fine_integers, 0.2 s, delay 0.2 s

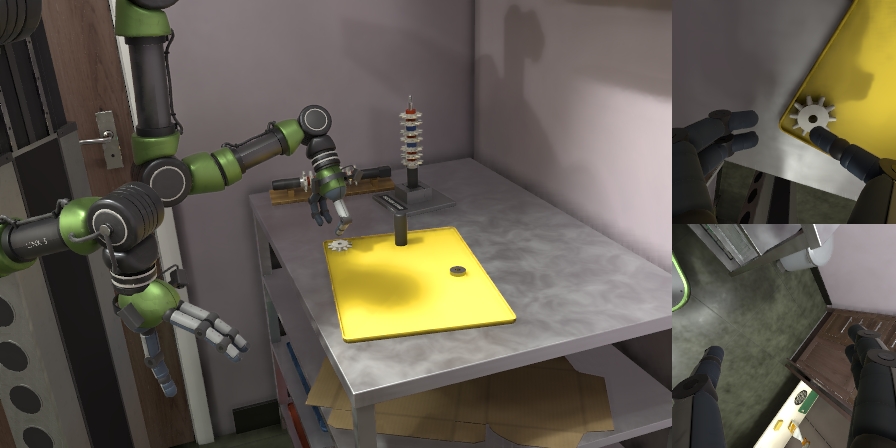R 304 -239 904, 57 -6 -82, 82 -7 57, 126, tips 0 -75 146, 12 74 147, -12 74 147. L 337 386 837, -6 7 -100, 67 -73 -9, 48, tips 0 33 130, 12 -32 131, -12 -32 131. Base. Camera 699 -939 1435, -24 89 -39, 97 22 -7
30360,-23861,90395,19454,17769,5548,12610,0,-7486,14559,1152,7368,14672,-1151,7368,14672,33740,38650,83716,-28485,-11099,515,4769,0,3307,12981,1151,-3180,13080,-1152,-3164,13081,0,0,0

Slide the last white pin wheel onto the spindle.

30367,-23859,90397,19453,17771,5539,12610,0,-7483,14560,1152,7361,14675,-1151,7361,14675,33770,38781,83066,-28483,-11098,512,4791,0,3340,13001,1151,-3163,13070,-1152,-3177,13075,-4,-6,0
